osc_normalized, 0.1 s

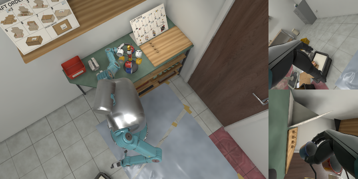R -270 -653 904, -78 50 -39, -63 -64 44, 51, tips 15 14 124, 24 81 126, 7 80 126. L 189 360 734, 0 0 -100, -100 0 0, 96, tips 15 12 123, 21 -106 124, 4 -106 125. Base. Camera -9 413 2586, -9 -35 -93, -94 33 -3

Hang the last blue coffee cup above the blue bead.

[0.024, 0.018, -0.011, 0.003, 0.020, 0.014, 0.24, 0.000, 0.000, 0.000, 0.000, 0.000, 0.000, 0.000, 0.000, 0.000, 0.000, 0.000, 0.000, 0.000, 0.000, 0.000, -1.00, 0.000, 0.000, 0.000, 0.000, 0.000, 0.000, 0.000, 0.000, 0.000, 0.000, 0.000, 0.000]
